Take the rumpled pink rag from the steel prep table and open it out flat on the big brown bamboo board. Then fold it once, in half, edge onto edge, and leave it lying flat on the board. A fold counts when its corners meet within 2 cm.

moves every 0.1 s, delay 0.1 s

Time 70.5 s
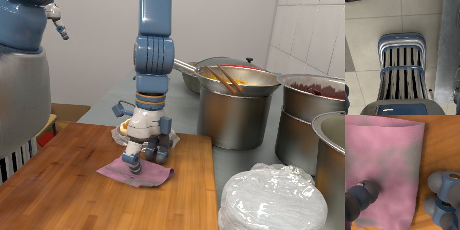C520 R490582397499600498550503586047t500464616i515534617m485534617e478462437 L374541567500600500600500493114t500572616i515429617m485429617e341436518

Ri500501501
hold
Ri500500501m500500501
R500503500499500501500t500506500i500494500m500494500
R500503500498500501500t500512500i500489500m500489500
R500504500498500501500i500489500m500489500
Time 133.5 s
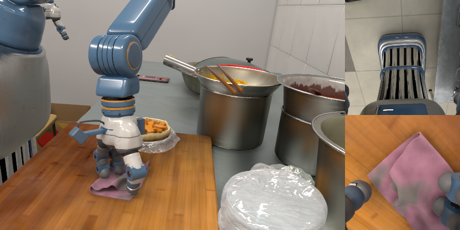C520 R480580376508599489442514580064t500457616i515543617m485544617e488488448 L374541567500600500600500493114t500572616i515429617m485429617e341436518

Rt500506503
Rt500506503i500498500
Rt500506502
Rt500507502
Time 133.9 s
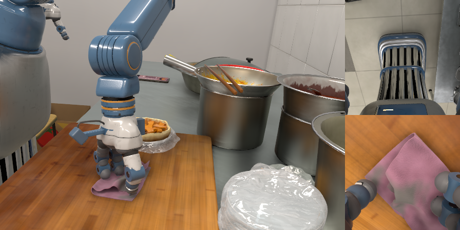C520 R480581376508599489442514580056t500463618i515541617m485542617e488488448 L374541567500600500600500493114t500572616i515429617m485429617e341436518

Rt500508501
Rt500509500
Rt500511499
Rt500511498
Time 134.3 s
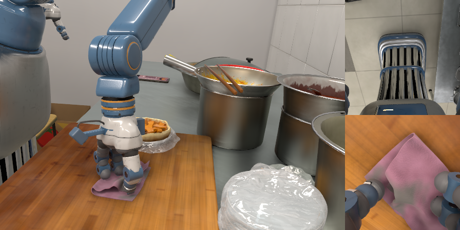C520 R480581376508599489442514580047t500471619i515540617m485542617e488488448 L374541567500600500600500493114t500572616i515429617m485429617e341436518

Rt500511498
Rt500510497
hold
hold
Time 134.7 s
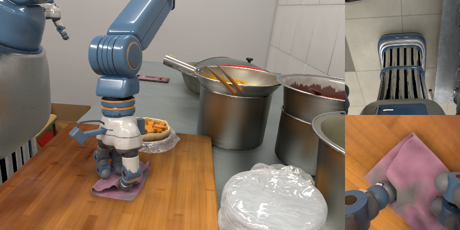C520 R480581376508599489442514580035t500483617i515540617m485542617e488488448 L374541567500600500600500493114t500572616i515429617m485429617e341436518

hold
hold
R502504499506500504500
R502506498511500507500
R501504498507500505500
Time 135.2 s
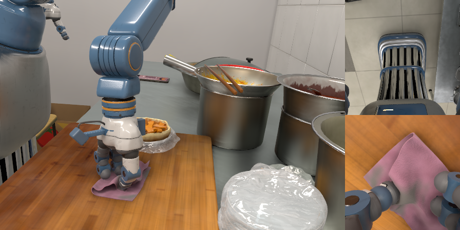C520 R480581376506600492441509580032t500486616i516540617m485541617e488489447 L374541567500600500600500493114t500572616i515429617m485429617e341436518

R500502499502500502500
hold
hold
Rt500494500
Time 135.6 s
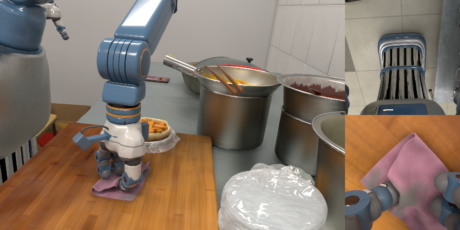C520 R481582376501600499441501581032t500486616i515540617m485541617e487491444 L374541567500600500600500493114t500572616i515429617m485429617e341436518

Rt500493499
hold
Rt500493499
Rt500491500
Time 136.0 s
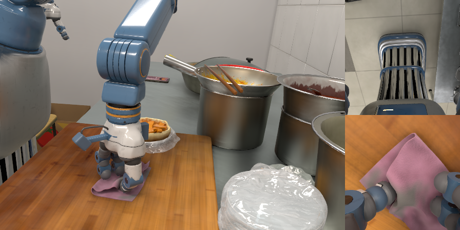C520 R480582376501600499441501581037t500481615i515540617m485541617e487491444 L374541567500600500600500493114t500572616i515429617m485429617e341436518

Rt500490501
Rt500489501
Rt500490501
hold
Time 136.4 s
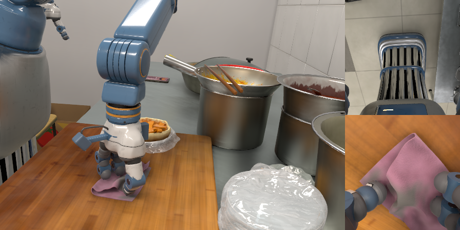C520 R480582376501600499441501581047t500471615i515540617m485541617e487491444 L374541567500600500600500493114t500572616i515429617m485429617e341436518

hold
hold
hold
R500501500498500498500
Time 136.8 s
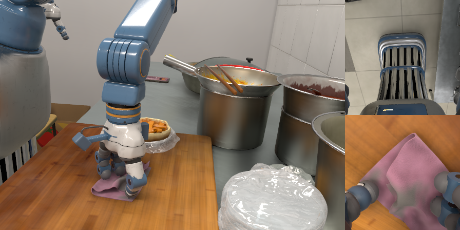C520 R480582376501600499441501581053t500465616i515540617m485541617e487491444 L374541567500600500600500493114t500572616i515429617m485429617e341436518

R500500500496500497500
hold
R500501500
hold
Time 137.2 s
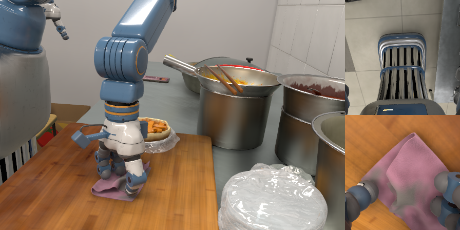C520 R480581376503600496441505581054t500464616i515540617m485541617e487490445 L374541567500600500600500493114t500572616i515429617m485429617e341436518

hold
Rt500507502
Rt500506502
Rt500506502
Rt500506502
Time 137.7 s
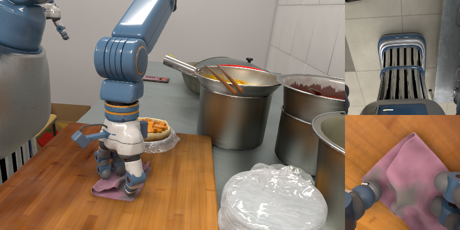C520 R480581376503600496441505581049t500469618i515540617m485541617e487490445 L374541567500600500600500493114t500572616i515429617m485429617e341436518

Rt500507501
Rt500508500
Rt500510499
Rt500511498
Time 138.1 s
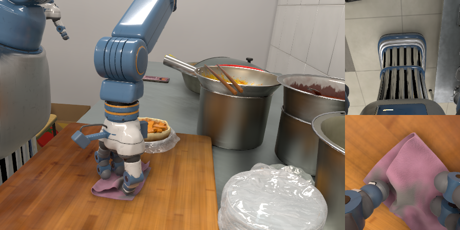C520 R480581376503600496441505581042t500476619i515540617m485541617e487490445 L374541567500600500600500493114t500572616i515429617m485429617e341436518

Rt500511497
Rt500509497
hold
hold
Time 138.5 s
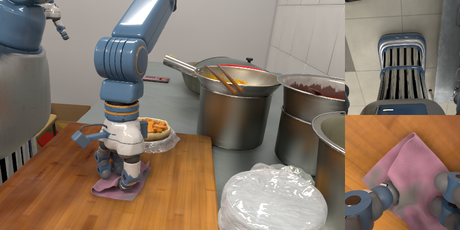C520 R480581376503600496441505581031t500487616i515540617m485541617e487490445 L374541567500600500600500493114t500572616i515429617m485429617e341436518

R500503499504500502500
R501505499507500505500
R500504499505500504500
R500503500
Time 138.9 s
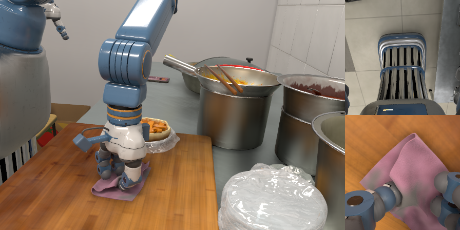C520 R481582375499600502441498581028t500490615i515540617m485541617e487491443 L374541567500600500600500493114t500572616i515429617m485429617e341436518

hold
hold
R499503501499500499500
R499502501498500498500
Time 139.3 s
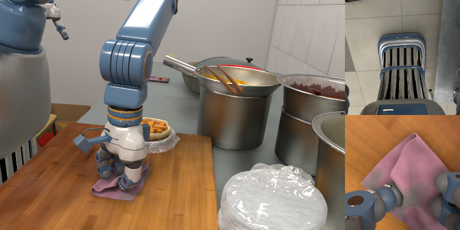C520 R481582375499600502441498581028t500490615i515540617m485541617e487492442 L374541567500600500600500493114t500572616i515429617m485429617e341436518

R499502501498500499500
hold
R500503500
hold
Rt500494501
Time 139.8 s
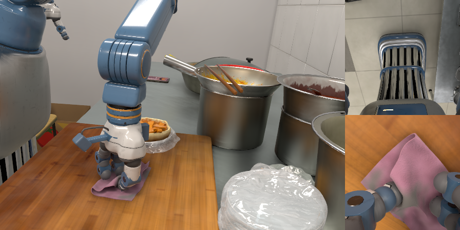C520 R480582375500600500441500581028t500490615i515540617m485541617e487491443 L374541567500600500600500493114t500572616i515429617m485429617e341436518

Rt500493500
hold
Rt500493499
Rt500493500
Rt500492500
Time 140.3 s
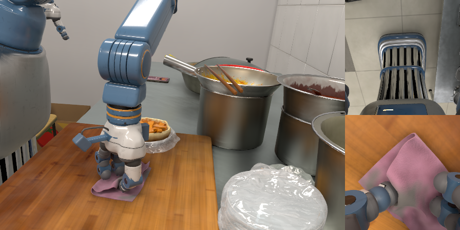C520 R480582375500600500441500581034t500484614i515540617m485541617e487491443 L374541567500600500600500493114t500572616i515429617m485429617e341436518

Rt500490501
Rt500489502
Rt500490502
Rt500492501
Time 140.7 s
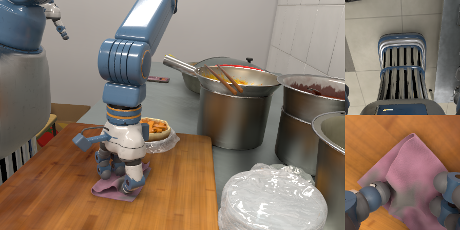C520 R480582375500600500441500581043t500475615i515539617m485541617e487491443 L374541567500600500600500493114t500572616i515429617m485429617e341436518

hold
hold
hold
R500503500499500499500
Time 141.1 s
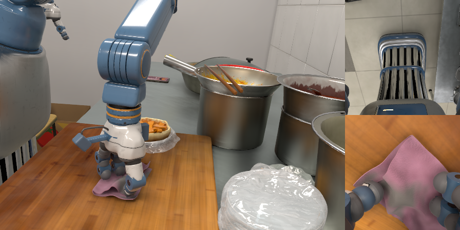C520 R480582375500600500441500581048t500469615i515539617m485540617e487491443 L374541567500600500600500493114t500572616i515429617m485429617e341436518

R500503500498500498500
hold
hold
Rt500491500
hold
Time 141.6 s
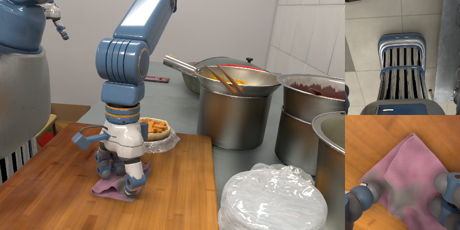C520 R480582375501600499441502581050t500467616i515539617m485540617e487491444 L374541567500600500600500493114t500572616i515429617m485429617e341436518

hold
hold
Rt500498500
hold
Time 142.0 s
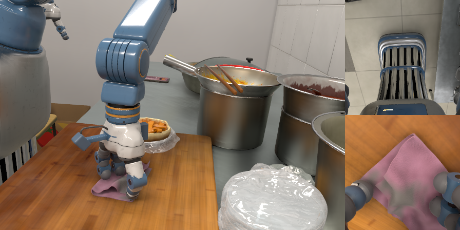C520 R480582375501600499441502581059t500458616i515539617m485540617e487491444 L374541567500600500600500493114t500572616i515429617m485429617e341436518

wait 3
R501501501496499497500
R500500501492499495500
R500501501494500496500
R500502500
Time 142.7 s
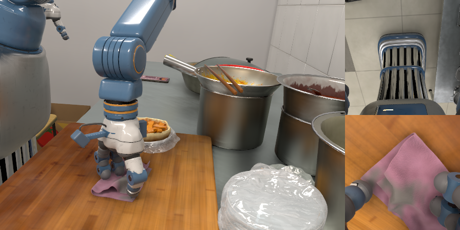C520 R480581376505600492441509580059t500458616i515540617m485541617e487489446 L374541567500600500600500493114t500572616i515429617m485429617e341436518

hold
hold
Rt500508500
Rt500508502
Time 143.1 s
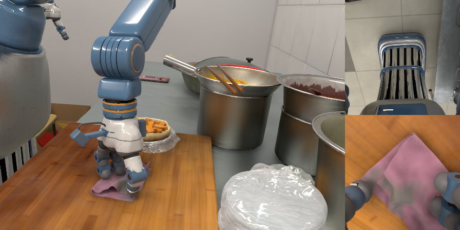C520 R480581376506600492441510580059t500458616i515540617m485541617e487488446 L374541567500600500600500493114t500572616i515429617m485429617e341436518

Rt500508502
Rt500509501
Rt500511500
Rt500511499
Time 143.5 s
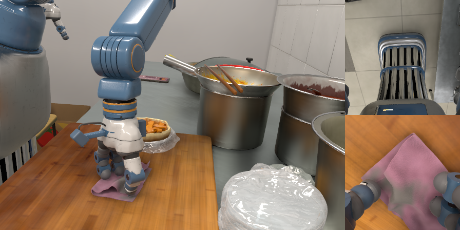C520 R480581376506600492441510580050t500468618i515540617m485541617e487488446 L374541567500600500600500493114t500572616i515429617m485429617e341436518

Rt500509499
hold
hold
Rt500502499
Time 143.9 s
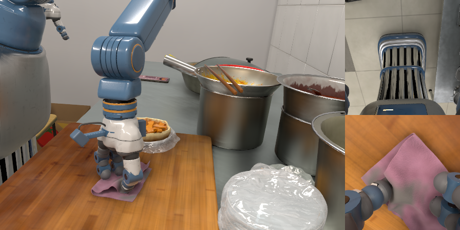C520 R480581376506600492441510580039t500478617i515540617m485541617e487488446 L374541567500600500600500493114t500572616i515429617m485429617e341436518

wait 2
R501505499503500502500
R501507499506500504500
R501506499505500503500
hold
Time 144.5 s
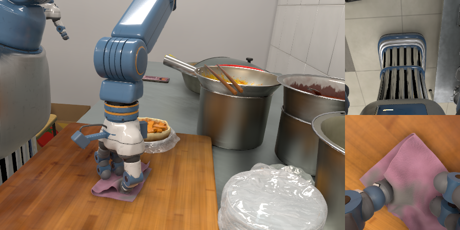C520 R480582376502600497441504581038t500479616i515540617m485541617e487490444 L374541567500600500600500493114t500572616i515429617m485429617e341436518

hold
Rt500491500
hold
Rt500491500
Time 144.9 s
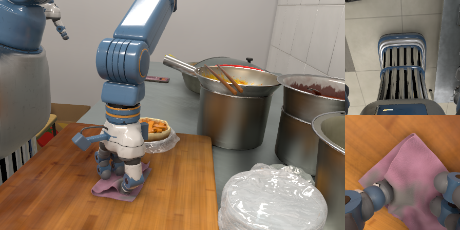C520 R480582375501600499441502581039t500478616i515540617m485541617e487490443 L374541567500600500600500493114t500572616i515429617m485429617e341436518

Rt500489501
Rt500490501
hold
Rt500495500
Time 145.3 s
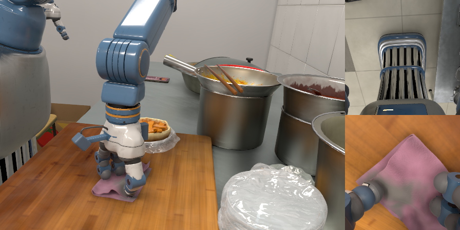C520 R480582375501600499441502581050t500468616i515540617m485541617e487490443 L374541567500600500600500493114t500572616i515429617m485429617e341436518

hold
hold
hold
R500496500
R500489500
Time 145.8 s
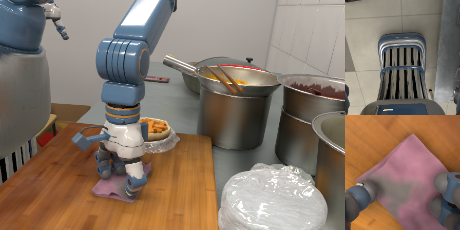C520 R480582376501600499441502581054t500464616i515540617m485541617e487490443 L374541567500600500600500493114t500572616i515429617m485429617e341436518

R500483500499498500500e500491505
R499482500499495501500e500491506
R499485499498490502500e500492506
R498489498496485503500e501495510
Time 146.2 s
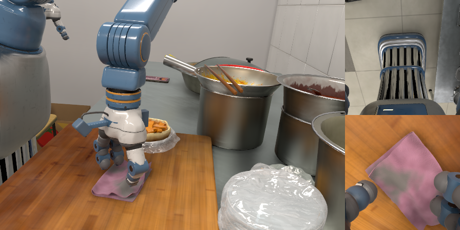C520 R480575376500600497437502577055t500463616i515540617m485541617e487486445 L374541567500600500600500493114t500572616i515429617m485429617e341436518

R498491498495483504500
R498491498496483504500
R498490499496483504500
R497490498496483503500
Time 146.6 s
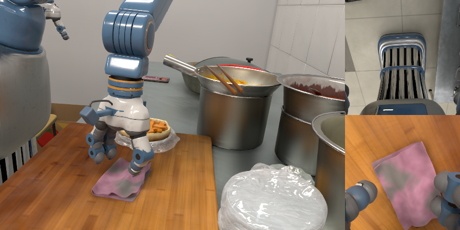C520 R479570375496599491419503558055t500463616i515540617m485541617e487484449 L374541567500600500600500493114t500572616i515429617m485429617e341436518

R497491498496483503500
R498491498495483504500
R498492499496485504500
R498494499497489503500
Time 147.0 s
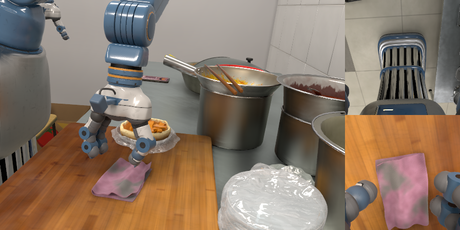C520 R478566374495598482406501535055t500463616i515540617m485541617e487481453 L374541567500600500600500493114t500572616i515429617m485429617e341436518

R499497499498494501500
R500499500
hold
R500500500
R501500500501499500500t500495500i500501500
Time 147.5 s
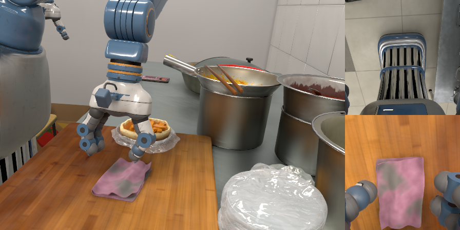C520 R478565374494598480404500527055t500463616i515540617m485541617e487479455 L374541567500600500600500493114t500572616i515429617m485429617e341436518

R504499500501493501500t500489500i500506500m500505500
R508498500502486501500t500484500i500512500m500511500
R513498501503478501500t500481500i500517500m500516500e499497497
R517497502504471502500t500481500i500519500m500517500e499497497
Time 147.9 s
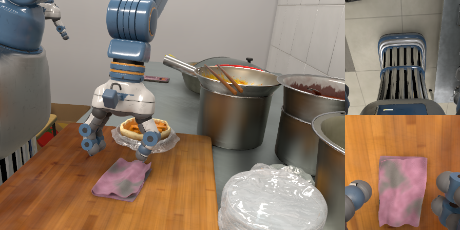C520 R480565374496598481401499516067t500455616i515544618m485544617e487478454 L374541567500600500600500493114t500572616i515429617m485429617e341436518

R520496502504466502500t500481500i500520500m500518500e498494495
R521495501505465502500t500486500i500514500m500514500e498494493
R521495501505465503500
R521496502504464503500t500495499i500504499m500506499
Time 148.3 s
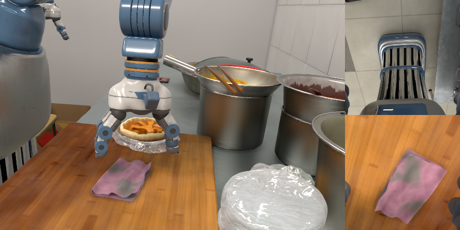C520 R488563375501599487406496467110t500433617i515566618m485564618e486476452 L374541567500600500600500493114t500572616i515429617m485429617e341436518

R521496502504464502500
R521496502505465502500
R520496501505466502500
R519497501504468502500m500501500e500505492
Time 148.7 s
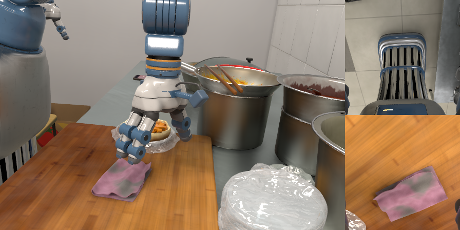C520 R498561376502600494437497422115t500428616i515570617m485570617e485475448 L374541567500600500600500493114t500572616i515429617m485429617e341436518

R514497501503476502500
R509498502502484501500
R504499501501492500500
hold
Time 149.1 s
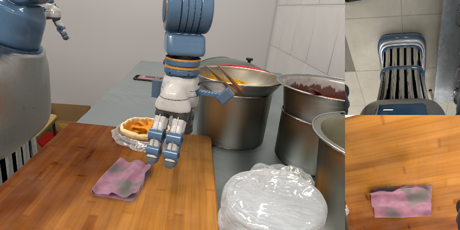C520 R504560376500600500471500404115t500428616i515570617m485571617e485476445 L374541567500600500600500493114t500572616i515429617m485429617e341436518

hold
hold
hold
hold
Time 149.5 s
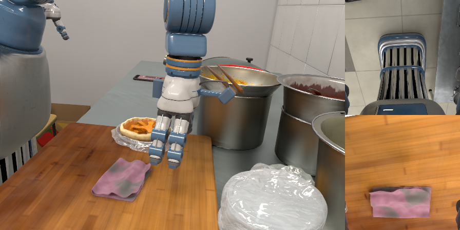C520 R505560376500600500473500404115t500428616i515570617m485571617e485476445 L374541567500600500600500493114t500572616i515429617m485429617e341436518

hold
hold
hold
hold
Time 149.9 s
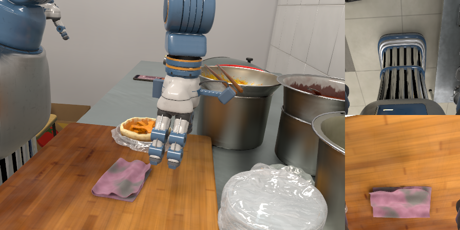C520 R504560376500600500473500404115t500428616i515570617m485571617e485476445 L374541567500600500600500493114t500572616i515429617m485429617e341436518

done
